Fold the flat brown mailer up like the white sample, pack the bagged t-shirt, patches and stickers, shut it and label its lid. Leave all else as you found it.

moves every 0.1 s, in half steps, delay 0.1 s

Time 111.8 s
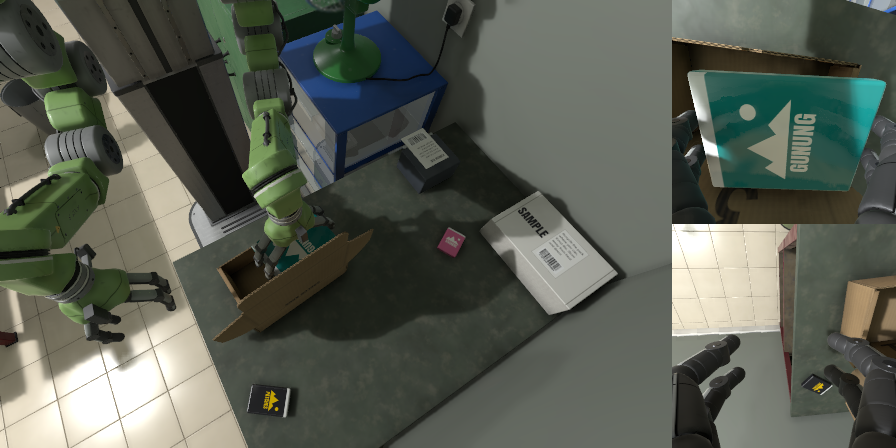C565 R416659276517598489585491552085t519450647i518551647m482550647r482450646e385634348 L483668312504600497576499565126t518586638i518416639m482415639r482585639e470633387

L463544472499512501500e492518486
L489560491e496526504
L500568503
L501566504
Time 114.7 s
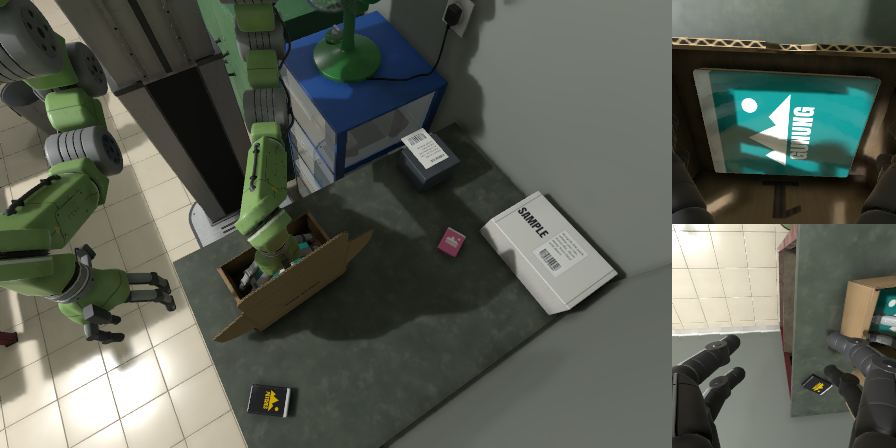C565 R416659276517598489585491552085t519450647i518551647m482550647r482450646e385634348 L476690307503600496580500559126t518598628i518400631m482401631r482599631e467643385

L501402501
L500408503
L500442503
L500478503
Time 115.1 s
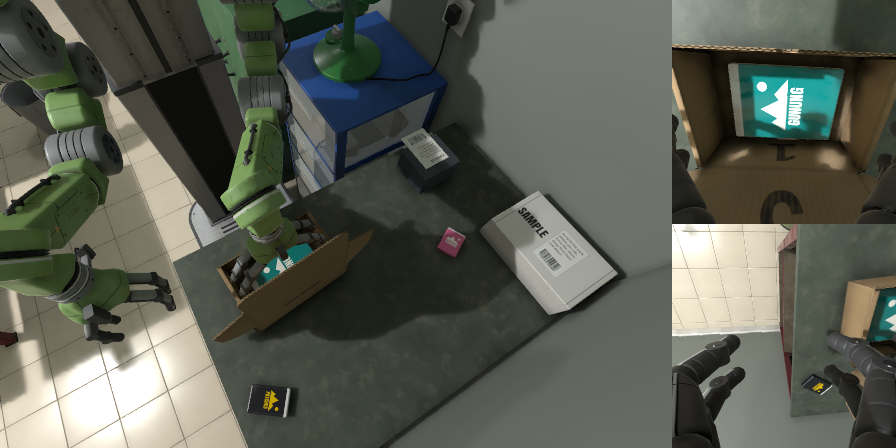C565 R416659276517598489585491552085t519450647i518551647m482550647r482450646e385634348 L476670307503600495580500559126t518598628i518400631m482401631r482599631e468633383

hold
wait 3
L500500503
L501502501
hold
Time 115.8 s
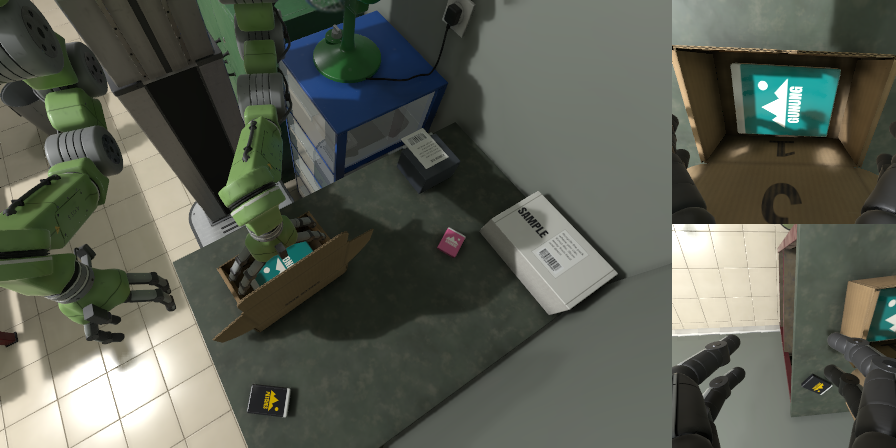C565 R416659276517598489585491552085t519450647i518551647m482550647r482450646e385634348 L476669307503600496580500559126t518598628i518400631m482401631r482599631e468631382

hold
L500498503
hold
R509504483500486503500 L516496518t500494506i500505503m500506504r500494504
R523514446500462508500e509498475 L547494547500496500500t500488510i500511507m500512508r500488508e511512534
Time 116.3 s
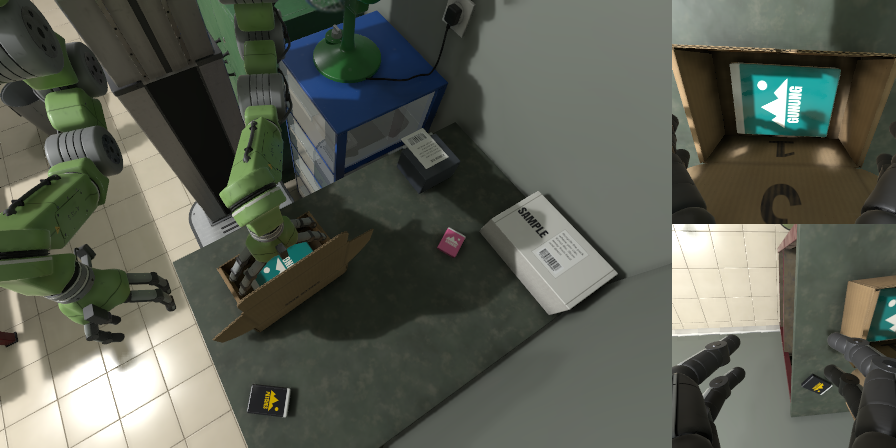C565 R416659276517598489585491552085t519450647i518551647m482550647r482450646e385634348 L476670307503600496580500559126t518598628i518400631m482401631r482599631e468631382

R537520421501446513500 L569496564500492500500t500488509i500512507m500513508r500487508
R546522412501442516500 L576494571500492500500t500488509i500511507m500511507r500489507
R551522415499444513500 L576494571500492500500t500490507i500509506m500509506r500491506
R558520425499448510500e545484421 L575494572500492500500t500492506i500512508m500512508r500488508e510508538
